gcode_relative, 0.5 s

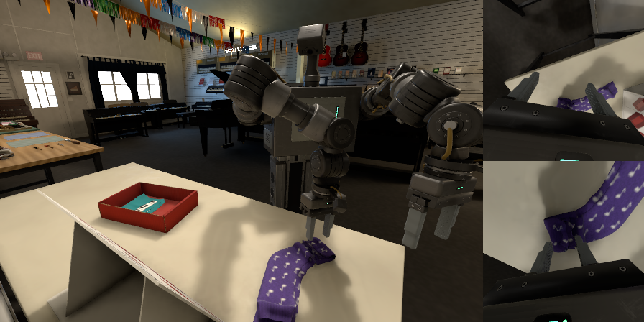R 470 -144 863, 1 -5 -100, 15 -99 6, 44. L 667 -33 982, 5 -9 -99, 24 -97 10, 90. Base. Camera 976 -432 1254, -94 14 -30, 15 99 -2

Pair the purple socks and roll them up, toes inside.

T1 G91 G1 X3.7 Y-4.6 Z-13.6 A-0.6 B-0.1 C0.0 S41.4
